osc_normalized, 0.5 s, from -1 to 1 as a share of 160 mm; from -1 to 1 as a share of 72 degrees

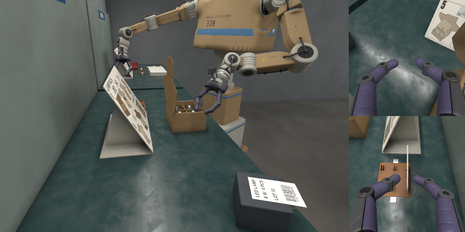R 479 -400 186, 37 61 -70, 85 -53 -1, 22, tips 0 -20 146, 0 19 146. L 500 249 156, 75 6 -66, 8 -100 0, 30, tips 0 24 146, 0 -23 146. Base. Camera 1053 700 422, -62 -68 -39, -75 67 2

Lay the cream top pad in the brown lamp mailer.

[0.026, 0.022, -0.041, -0.003, -0.002, 0.002, 0.66, 0.000, 0.000, 0.000, 0.000, 0.000, 0.000, -0.001, 0.001, 0.001, 0.000, 0.000, 0.000, 0.53, 0.000, 0.000, 0.000, 0.000, 0.000, 0.000, 0.000, 0.000, 0.000]
